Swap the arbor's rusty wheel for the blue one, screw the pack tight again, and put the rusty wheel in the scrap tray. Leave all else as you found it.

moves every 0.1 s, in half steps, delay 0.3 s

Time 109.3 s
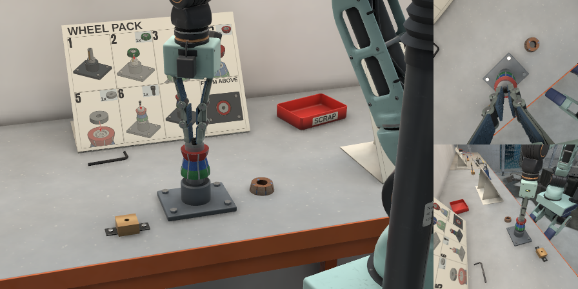C525 R488642567500600499594499466011e543546505

R502500500500612500500
R502500500500600500500
R502500500500584500500
R502500500500554500500
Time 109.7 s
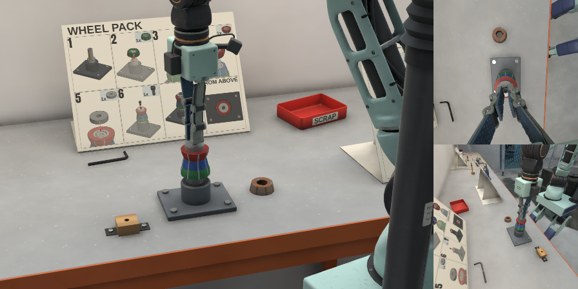C525 R488642567500600500538500407011e540546502

hold
hold
R502500500500500500514
R502500500500500500512
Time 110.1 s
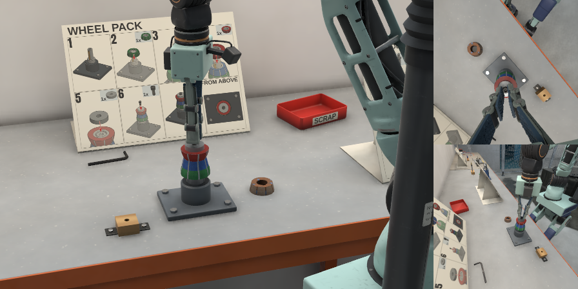C525 R488643568500600500477500403011e538547501

hold
hold
R500500500500496500500
R500500500500472500500
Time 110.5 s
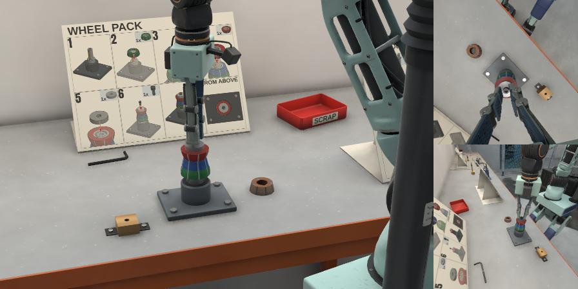C525 R488642568500600500475500403022e538547501

R500500500500442500500
R500500500500414500500
R500500500500398500500
R500500500500390500500
